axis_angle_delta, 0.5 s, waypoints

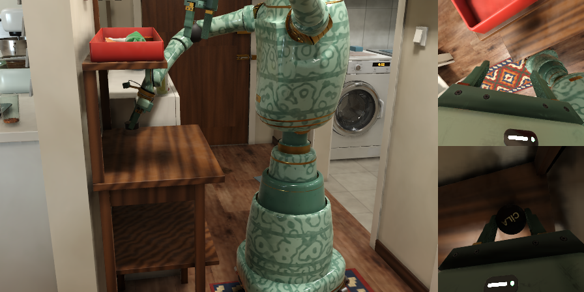R 616 -221 821, 46 1 -89, 1 -100 -1, 56. L 413 241 1211, 18 0 -98, -63 -77 -12, 88. Base. Camera 609 1613 1324, -18 -93 -31, -98 19 0

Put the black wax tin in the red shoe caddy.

right position: -14.5 3.8 5.3; rotation: -0.05 0.01 1.00 4.9; gripper: 4.4
left position: 0.0 0.0 0.0
base: 0.0 0.0 0.0
